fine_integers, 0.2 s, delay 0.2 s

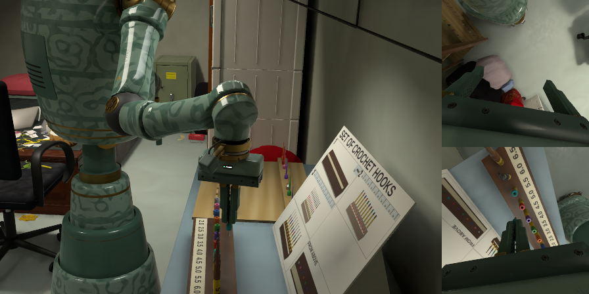R -54 -679 155, 1 1 -100, -60 80 0, 4. L 300 211 20, 0 0 -100, 0 100 0, 110. Base. Camera -597 -1326 566, 59 74 -31, 78 -62 2
-5446,-67914,15510,-9969,29653,110,401,29968,21074,1961,0,-31404,-8,11000,0,0,0

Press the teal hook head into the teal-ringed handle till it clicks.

-9802,-70011,15879,-10000,29754,52,0,29998,21079,1959,1,-31405,-8,11000,-1,8,1
